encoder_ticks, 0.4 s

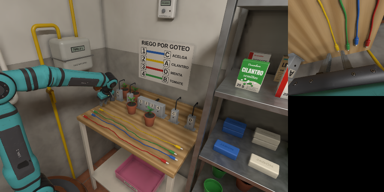R joints -2 -3 113 26 72 -98, 606 109 70, -1 41 -91, -100 -3 0, 30. Camera 23 -747 654, 69 56 -46, 64 -77 2
2027,2012,3330,2339,2865,930,30

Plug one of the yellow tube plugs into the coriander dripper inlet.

2018,2018,3343,2352,2860,902,30
